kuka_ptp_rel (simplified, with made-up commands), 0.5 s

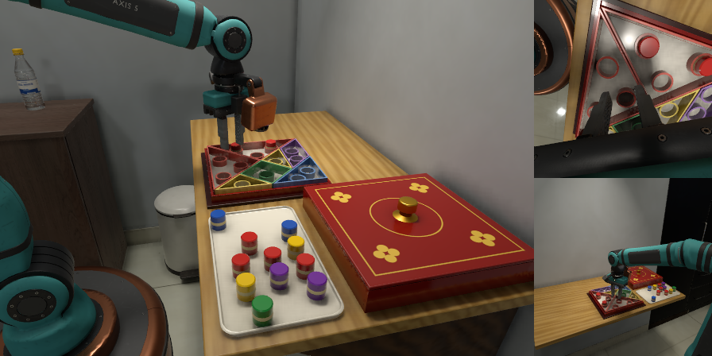R joints -21 -12 120 0 71 74, 489 165 76, 0 1 -100, 80 60 0, 33. Camera 499 -579 366, 8 88 -46, 100 -10 0

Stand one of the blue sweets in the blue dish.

PTP_REL {A1 15.21, A2 -3.84, A3 3.10, A4 -0.01, A5 0.76, A6 -15.21}
